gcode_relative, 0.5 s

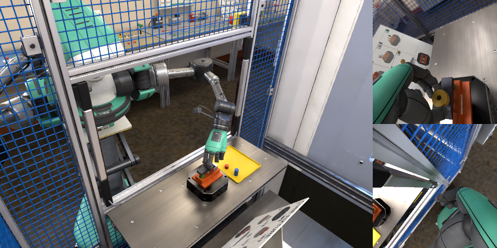R 282 -106 378, 18 79 -58, 35 -60 -72, 96, tips 15 -12 123, 21 106 124, 4 106 125, -13 107 122, -28 104 102. L 544 258 133, 0 0 -100, -57 82 0, 25, tips 18 -26 124, 23 -70 125, 6 -63 124, -10 -43 56, -22 -42 51. Base. Camera 1100 -258 821, -67 48 -56, 57 82 2

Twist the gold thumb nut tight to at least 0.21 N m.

T2 G91 G1 X0.0 Y0.0 Z0.0 A0.0 B0.0 C0.0 S42.9
T2 M100 (thumb) -1.9 9.7 0.5
T2 M100 (index) 0.8 -6.1 0.2
T2 M100 (middle) 0.6 -13.9 0.6
T2 M100 (ring) 0.5 1.5 4.6
T2 M100 (little) -0.7 0.4 4.6
